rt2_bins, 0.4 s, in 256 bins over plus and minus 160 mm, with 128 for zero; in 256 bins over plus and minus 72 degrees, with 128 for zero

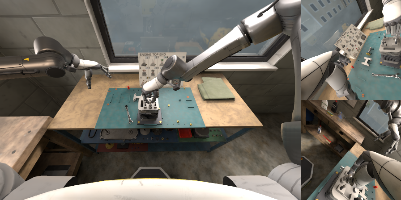R 492 0 224, 0 -1 -100, -10 99 -1, 0, tips 17 39 134, 18 61 135, 7 47 76, -11 44 68. L 580 286 297, 0 0 -100, -81 58 0, 104, tips 8 13 132, 25 -115 134, 7 -115 134, -11 -116 130. Base. Head 0 50. Camera 133 0 669, 64 0 -77, 0 -100 0

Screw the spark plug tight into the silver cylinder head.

0 128 128 127 128 128 39 255 128 129 128 128 128 128 128 128 124 128 129 125 128 128 128 128 128 128 0 128 128 128 128 128 128 128 128 128 128 128 128 128 128 128 128 128
